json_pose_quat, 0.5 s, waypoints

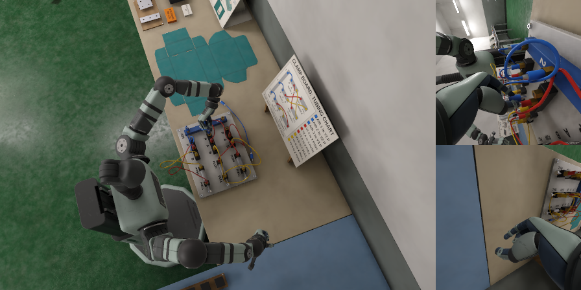R 497 -344 940, 63 -38 -67, -18 78 -60, 13, tips 13 22 105, 13 58 106, 5 36 62, -8 34 56. L 422 247 901, 1 -73 -68, 97 17 -16, 3, tips 11 -27 105, 13 -49 106, 6 -38 55, -8 -36 48. Base. Camera 316 -376 2408, 8 33 -94, 94 -33 -4
{"right": {"position": [0.497, -0.344, 0.940], "rotation": [0.296, -0.191, 0.895, -0.274], "gripper": 0.013, "thumb": [0.013, 0.022, 0.105], "index": [0.013, 0.058, 0.106], "middle": [0.005, 0.036, 0.062], "ring": [-0.008, 0.034, 0.056]}, "left": {"position": [0.422, 0.247, 0.901], "rotation": [0.252, 0.566, 0.722, -0.309], "gripper": 0.003, "thumb": [0.011, -0.027, 0.105], "index": [0.013, -0.049, 0.106], "middle": [0.006, -0.038, 0.055], "ring": [-0.008, -0.036, 0.048]}, "base": [0.000, 0.000, 0.000]}

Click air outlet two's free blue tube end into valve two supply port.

{"right": {"thumb": [0.013, 0.022, 0.104], "index": [0.012, 0.058, 0.106]}, "left": {"position": [0.423, 0.248, 0.901], "rotation": [0.240, 0.584, 0.704, -0.326], "gripper": 0.001, "thumb": [0.013, -0.035, 0.103], "index": [0.014, -0.041, 0.104], "middle": [0.006, -0.038, 0.054], "ring": [-0.009, -0.036, 0.048]}}
